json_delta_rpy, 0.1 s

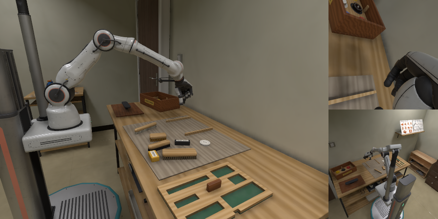R 800 -15 130, 17 -14 -98, 65 76 1, 32, tips 22 30 159, 23 103 160, 9 62 106, -14 57 94, -30 55 85. Base. Camera 200 -1002 440, 40 87 -29, 91 -41 1

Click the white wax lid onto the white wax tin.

{"arm": {"position": {"x": -5.4, "y": -27.6, "z": -5.5}, "rotation": {"roll": 0.7, "pitch": 0.6, "yaw": -1.1}}}
